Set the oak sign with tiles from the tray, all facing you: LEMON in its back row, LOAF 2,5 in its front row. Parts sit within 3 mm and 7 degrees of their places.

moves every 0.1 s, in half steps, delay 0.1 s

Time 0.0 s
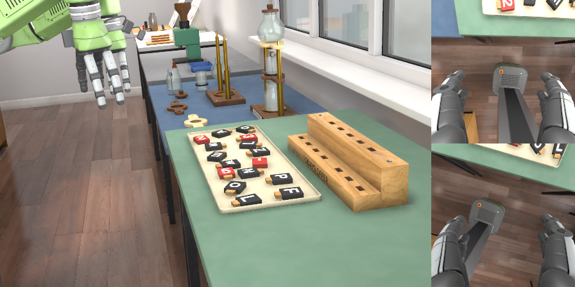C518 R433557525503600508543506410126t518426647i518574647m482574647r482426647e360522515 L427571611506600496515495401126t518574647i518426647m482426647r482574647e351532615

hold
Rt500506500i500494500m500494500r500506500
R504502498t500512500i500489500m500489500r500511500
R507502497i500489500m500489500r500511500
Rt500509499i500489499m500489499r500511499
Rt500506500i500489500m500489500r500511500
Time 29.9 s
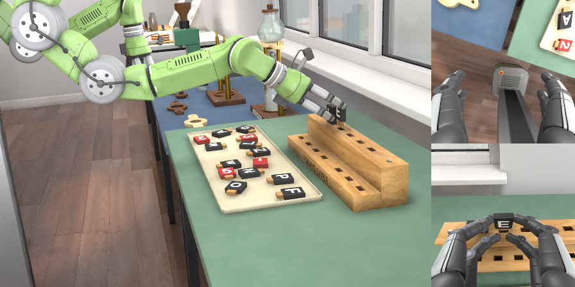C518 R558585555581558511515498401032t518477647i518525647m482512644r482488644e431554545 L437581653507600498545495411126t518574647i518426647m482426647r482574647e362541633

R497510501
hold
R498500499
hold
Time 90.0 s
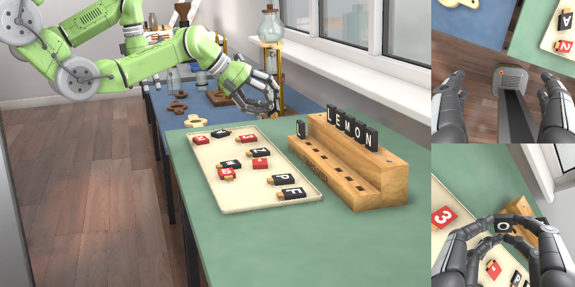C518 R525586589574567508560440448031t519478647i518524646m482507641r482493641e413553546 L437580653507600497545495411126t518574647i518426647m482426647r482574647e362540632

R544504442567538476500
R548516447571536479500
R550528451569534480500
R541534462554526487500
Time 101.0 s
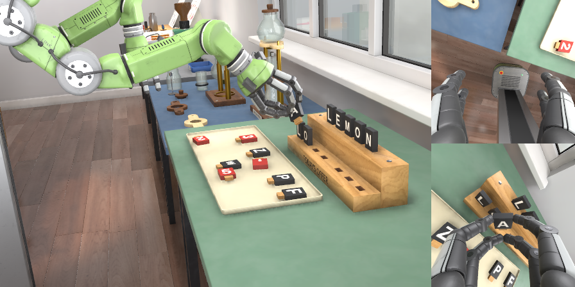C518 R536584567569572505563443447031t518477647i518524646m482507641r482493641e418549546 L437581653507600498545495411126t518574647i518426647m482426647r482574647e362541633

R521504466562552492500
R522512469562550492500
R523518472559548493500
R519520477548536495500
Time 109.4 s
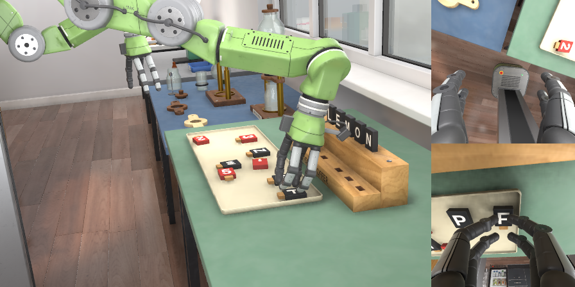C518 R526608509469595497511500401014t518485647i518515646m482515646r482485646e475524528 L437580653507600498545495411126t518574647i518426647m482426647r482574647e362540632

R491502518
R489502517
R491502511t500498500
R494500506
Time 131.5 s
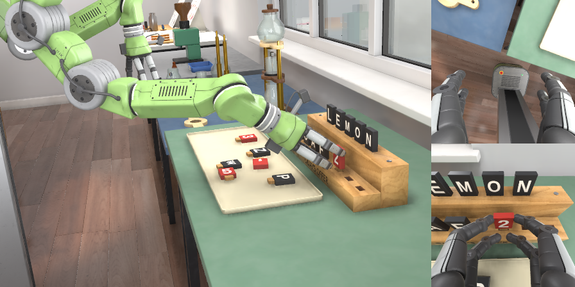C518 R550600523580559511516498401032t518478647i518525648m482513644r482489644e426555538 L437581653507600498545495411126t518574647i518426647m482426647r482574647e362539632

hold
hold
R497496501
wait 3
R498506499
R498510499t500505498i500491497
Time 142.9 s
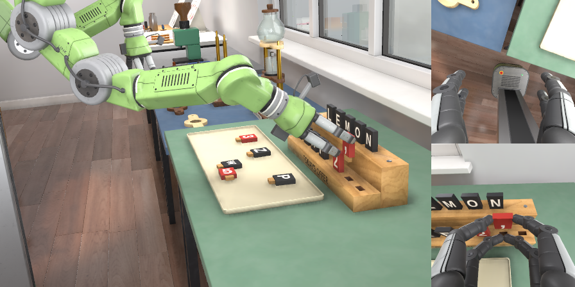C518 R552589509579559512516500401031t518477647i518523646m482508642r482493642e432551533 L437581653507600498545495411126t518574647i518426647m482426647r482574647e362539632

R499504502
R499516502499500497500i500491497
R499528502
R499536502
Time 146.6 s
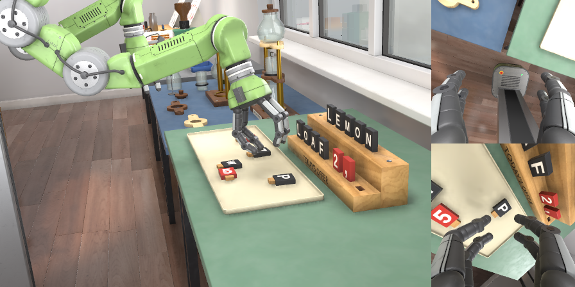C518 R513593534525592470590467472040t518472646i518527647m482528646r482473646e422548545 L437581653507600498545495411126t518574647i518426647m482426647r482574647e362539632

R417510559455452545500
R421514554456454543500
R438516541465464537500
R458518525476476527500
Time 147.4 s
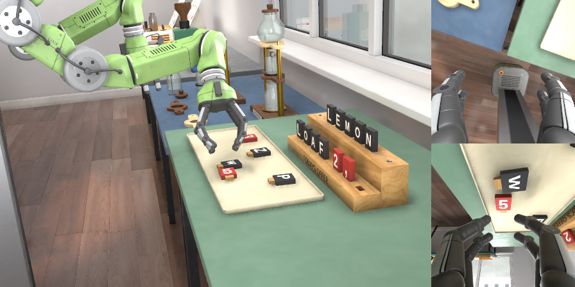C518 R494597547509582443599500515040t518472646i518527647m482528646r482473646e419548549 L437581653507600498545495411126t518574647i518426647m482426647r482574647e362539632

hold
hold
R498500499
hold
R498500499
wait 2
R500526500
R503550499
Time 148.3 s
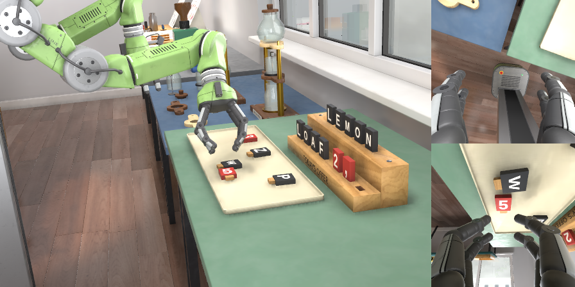C518 R495598547509582443599500515040t518472646i518527647m482528646r482473646e419548549 L437581653507600498545495411126t518574647i518426647m482426647r482574647e362539632

R501546498
R498532499500498500500
R497524501
R497518501
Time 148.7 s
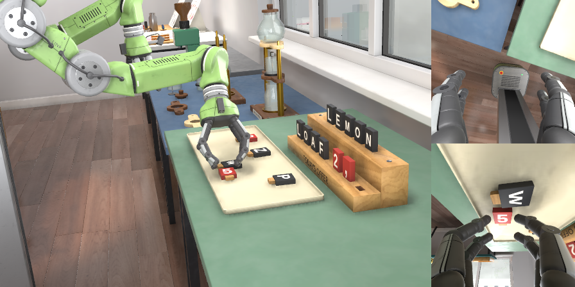C518 R495607547509582443599500515040t518472646i518527647m482528646r482473646e420550549 L437581653507600498545495411126t518574647i518426647m482426647r482574647e362539632

R498512499
R498508499
R498504499
Ri500501500
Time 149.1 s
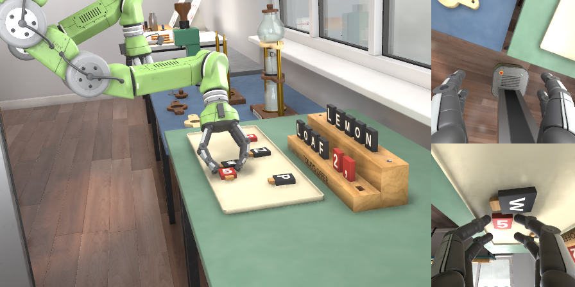C518 R495610547509582443599500516039t518472646i518527646m482528646r482473646e420551549 L437581653507600498545495411126t518574647i518426647m482426647r482574647e362539632

hold
Rt500502500i500498500m500498500r500502500
Rt500508500i500494500m500492500r500508500
Rt500503500i500499500m500499500r500501500
Rt500504499i500492499m500494499r500507499
Rt500507497i500486496m500489496r500511496
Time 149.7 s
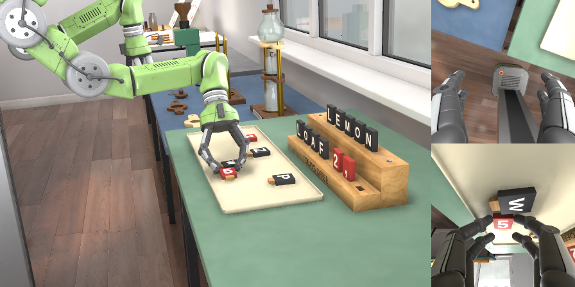C518 R495610547509582443599500516034t518476647i518526646m482524646r482476646e420551549 L437581653507600498545495411126t518574647i518426647m482426647r482574647e362539632

Rt500512496i500480494m500483494r500517494
Ri500482494
R498492499t500513496i500481494m500491497r500509497
R498480499
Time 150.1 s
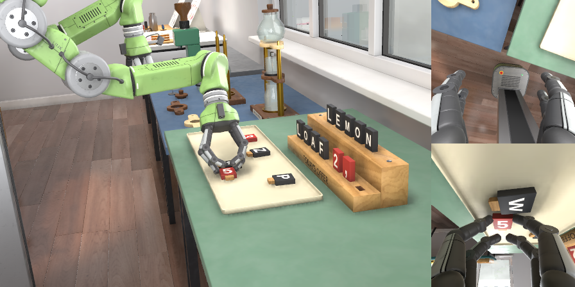C518 R495610547509582443599500516031t518476646i518523646m482510641r482490641e420551549 L437581653507600498545495411126t518574647i518426647m482426647r482574647e362539632

R498460499t500510498i500487497m500503503r500497503
R498450499t500506499i500491499m500508504r500492504
R498466499i500491498
R497486501
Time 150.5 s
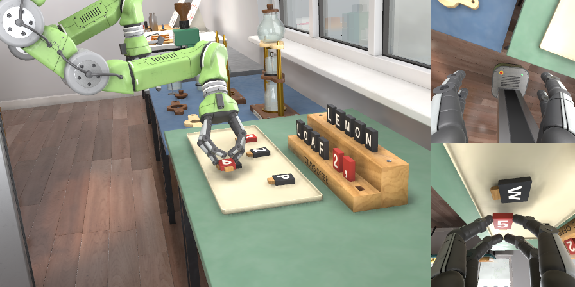C518 R495603547509582443599500516032t518477646i518524647m482510643r482490643e420549549 L437581653507600498545495411126t518574647i518426647m482426647r482574647e362539632

hold
R498500499
hold
hold
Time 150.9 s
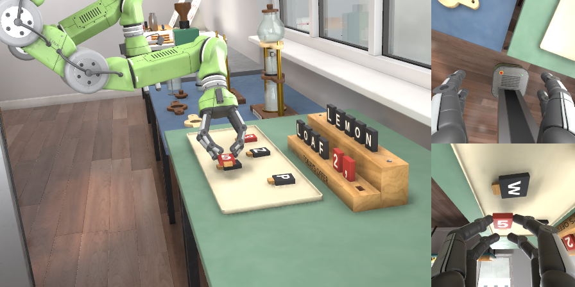C518 R495601547509582443599500516032t518476647i518524647m482515644r482486645e420549549 L437581653507600498545495411126t518574647i518426647m482426647r482574647e362539632

R511488486509512487500
R529478469517526473500
R549472448528538463500t500507498i500489497m500499500r500501500
R566472433535546456500t500508498i500487497m500497499r500503499
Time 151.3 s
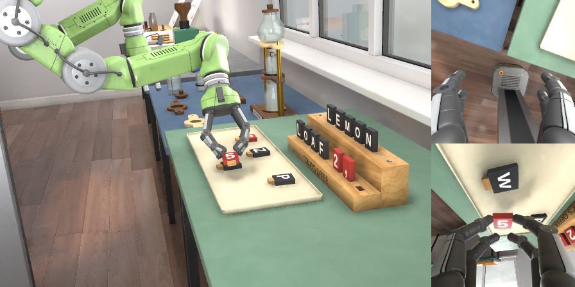C518 R500599542513585450599486502032t518476647i518524647m482515644r482485645e419548547 L437581653507600498545495411126t518574647i518426647m482426647r482574647e362539632

R577474423538548455500t500510497i500486496m500495498r500505498
R579474420540548456500t500511497i500484495m500494498r500506498e528506482 Le500498500
R578474422543548459500t500513496i500482494m500494498r500506498
R574474424546548458500t500514495i500480493m500494497r500506497
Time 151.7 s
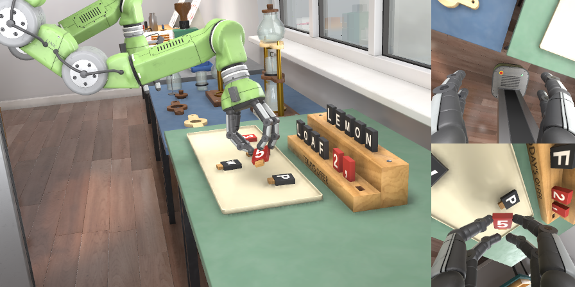C518 R515594528524591467586464464031t518476647i518523647m482511643r482489643e423549544 L437581653507600498545495411126t518574647i518426647m482426647r482574647e362539632

R574472424547548456500m500496498r500504498
R572474427550546456500
R570474431552542455500m500499500
R568476434556538453500
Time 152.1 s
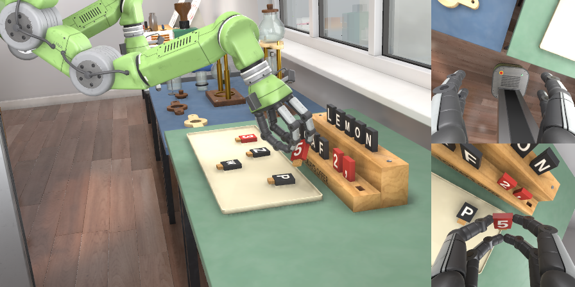C518 R534588510548587490549464420031t518477646i518523647m482507641r482493641e432548536 L437580653507600498545495411126t518574647i518426647m482426647r482574647e362539632

R570486438559534452500
R569498444556528453500
R556512457543518463500
R537520471527510477500
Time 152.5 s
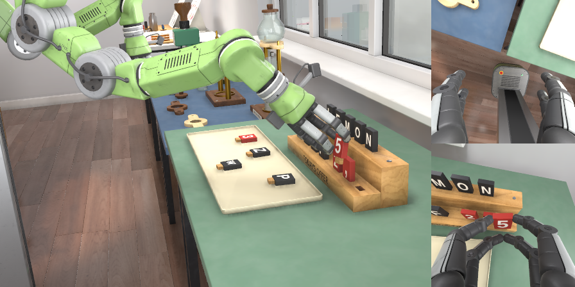C518 R550586498573567509520491402031t518477646i518523647m482507642r482493641e437548528 L437580653507600498545495411126t518574647i518426647m482426647r482574647e362539632

R519514489513504487500
hold
Rt500511496i500483494m500501500r500499500
R495498504t500507498i500489496m500506502r500493502
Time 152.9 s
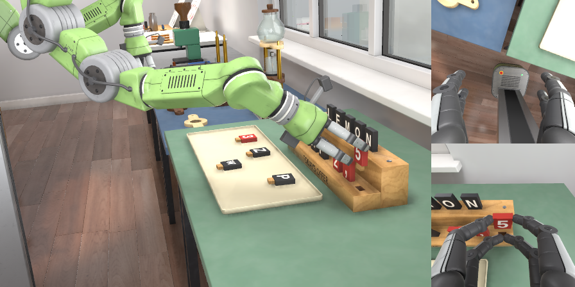C518 R554588495579560512517498401031t518477646i518523647m482507642r482493641e438549526 L437580653507600498545495411126t518574647i518426647m482426647r482574647e362539632

Rt500506498i500491497m500508503r500492503
hold
R500506500498500499500e499488502
R499520502498502496500e498494503
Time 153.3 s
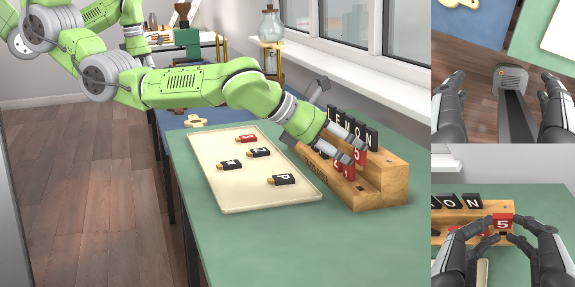C518 R554589495579560512517498401032t518476646i518524646m482514644r482486644e438548526 L437581653507600498545495411126t518574647i518426647m482426647r482574647e362538632

R499532502498502496500e497504505
R496540502
R499532502
R497524501
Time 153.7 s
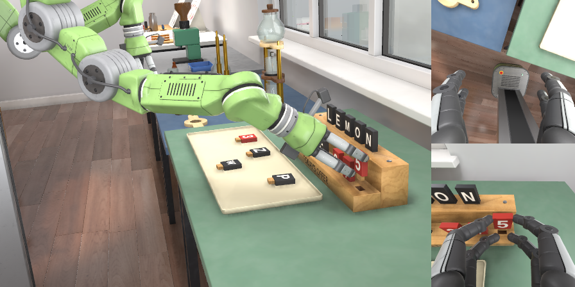C518 R554596495580559511516496401032t518476646i518524646m482515645r482486644e438549526 L437581653507600498545495411126t518574647i518426647m482426647r482574647e362538632

R497514501
R497510501
R497506501
hold
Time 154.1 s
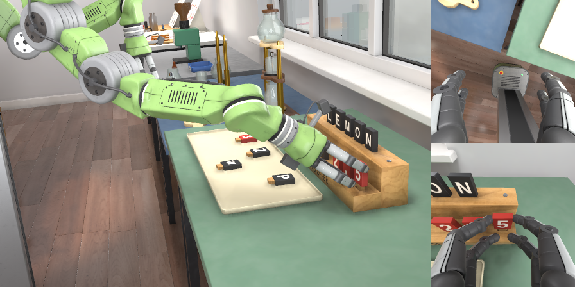C518 R555600495580559511516496401032t518476646i518524646m482515645r482486644e438550526 L437580653507600498545495411126t518574647i518426647m482426647r482574647e362538632

hold
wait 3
R496496502
hold
hold
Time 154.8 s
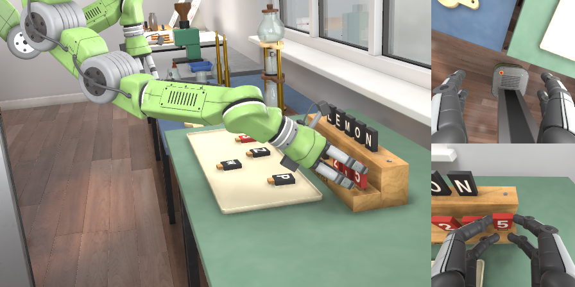C518 R554600496580559511516496401032t518476646i518524646m482515645r482486644e438550526 L437580653507600498545495411126t518574647i518426647m482426647r482574647e362538632

hold
R497502501
R498504499t500505499i500493498
R498502499t500502500i500497500
Rt500499500i500501500
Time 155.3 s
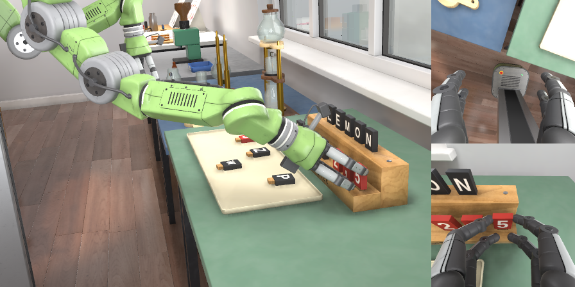C518 R554601495580559511516496401032t518476647i518524647m482515645r482486644e438550526 L437580653507600498545495411126t518574647i518426647m482426647r482574647e362538632

Rt500499500m500502500r500498500
Rt500498499i500502499m500503500r500497500
Rt500498500i500502500m500504500r500497500
Ri500502500
Ri500501500m500505501r500495501
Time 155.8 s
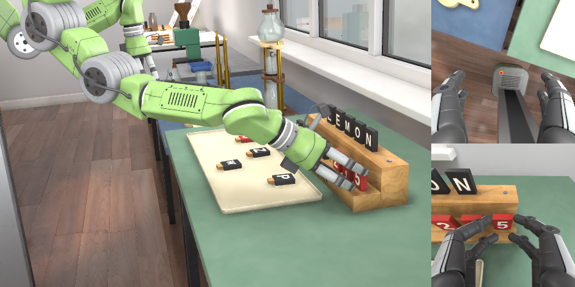C518 R554601495580559511516496401037t518474646i518526646m482518645r482483644e438550526 L437580653507600498545495411126t518574647i518426647m482426647r482574647e362538632

R496496502i500499500r500495501
R492488502i500499500
R486478500m500502500r500497500
R473470497t500501500m500502500r500498500
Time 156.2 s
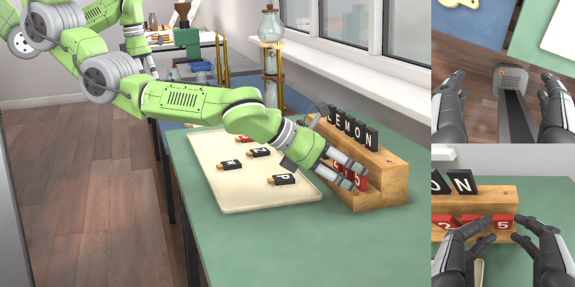C518 R554599495580559511516496401038t518473647i518526647m482522645r482478645e437550527 L437581653507600498545495411126t518574647i518426647m482426647r482574647e362538632

R458466495t500499500i500502500m500504501r500495501
R433462490m500504501
R410458485m500504501r500496501
R399458483
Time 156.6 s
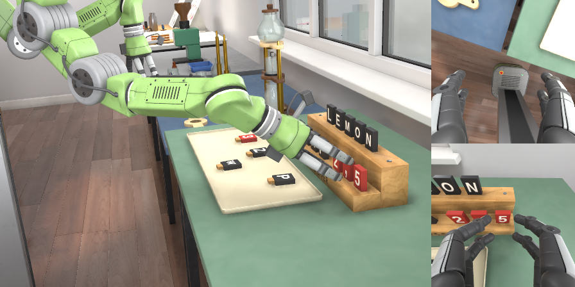C518 R542592494580559510516496401040t518472647i518528647m482526646r482474646e426551531 L437581653507600498545495411126t518574647i518426647m482426647r482574647e362538632

R396460484
R396462484r500499500
R402462483
R423468487500500500500
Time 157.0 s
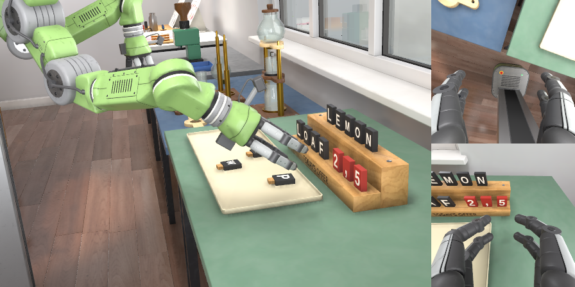C518 R522584490580559510515496401040t518472647i518528647m482527646r482473646e416551536 L437580653507600498545495411126t518574647i518426647m482426647r482574647e362538632

R447476490
R473488494
hold
hold
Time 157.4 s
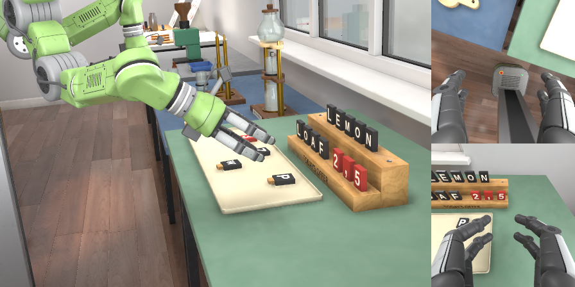C518 R510579488580559510515496401040t518472647i518528647m482527646r482472646e410550540 L437580653507600498545495411126t518574647i518426647m482426647r482574647e362538632

hold
R499498502
hold
hold
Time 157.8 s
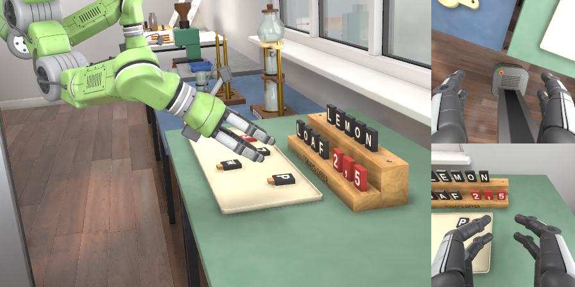C518 R510579488580559510515496401040t518472647i518528647m482527646r482472646e410550540 L437580653507600498545495411126t518574647i518426647m482426647r482574647e362538632

hold
hold
hold
hold
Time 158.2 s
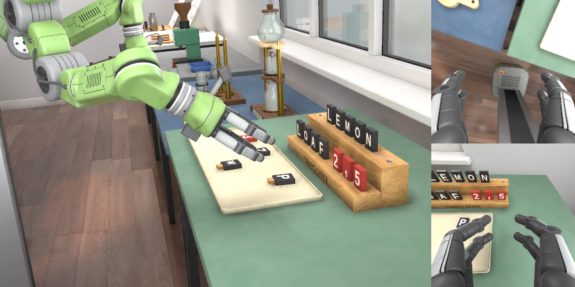C518 R510579488580559510515496401040t518472647i518528647m482527646r482472646e410550540 L437580653507600498545495411126t518574647i518426647m482426647r482574647e362538632

hold
hold
hold
hold
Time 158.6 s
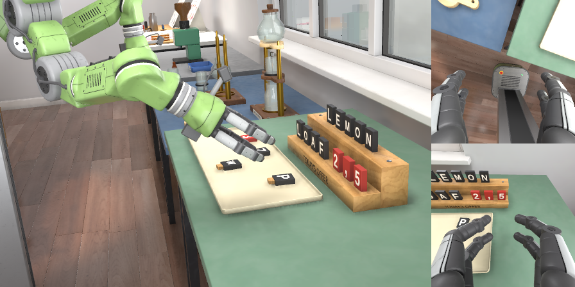C518 R510579488580559510515496401040t518472647i518528647m482527646r482472646e410550540 L437580653507600498545495411126t518574647i518426647m482426647r482574647e362538632

done
